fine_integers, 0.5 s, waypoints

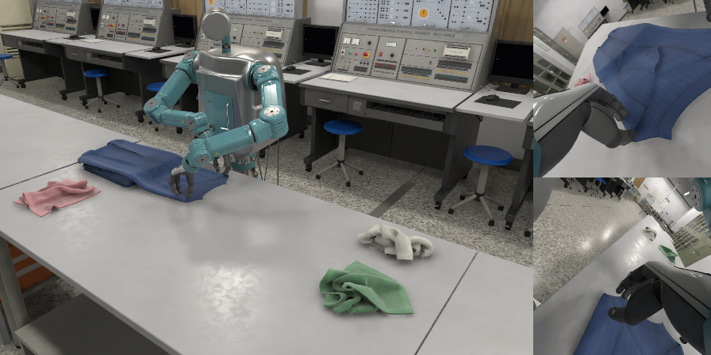R 286 189 840, -1 3 -100, -12 99 3, 28, tips 15 25 124, 21 69 125, 4 69 125. L 511 236 836, 0 -2 -100, -20 98 -2, 29, tips 15 -25 124, 21 -68 125, 4 -69 125. Base. Camera 1355 1521 1598, -64 -64 -42, -71 71 0
28567,18885,84034,1819,-31325,-483,2823,1473,2545,12400,2119,6879,12504,414,6856,12549,51108,23640,83551,-3196,31238,-392,2894,1522,-2484,12417,2086,-6849,12534,416,-6908,12544,0,0,0

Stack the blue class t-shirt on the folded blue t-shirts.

28143,18461,82234,1859,-31330,-455,2857,1481,2510,12407,2117,6898,12508,415,6843,12555,50826,23641,82151,-3174,31238,-395,2881,1515,-2456,12400,2085,-6799,12492,436,-6957,12467,11,-59,-2
